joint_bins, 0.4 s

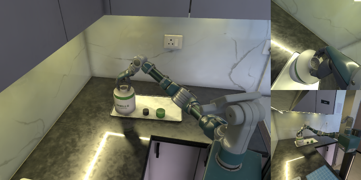R joints 80 44 -37 52 62 -84 -16, 694 -406 168, 0 0 -100, 98 21 0, 45, tips 16 18 124, 24 77 125, 6 77 125, -10 43 56, -22 42 51. Torso joints 604. Base. Camera 111 495 884, 40 -72 -56, -88 -47 -3

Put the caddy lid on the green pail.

128 128 128 129 128 128 128 158 128 119 128 127 135 128 128 136 128 128 128 129 128 128 128 128 128 128 128
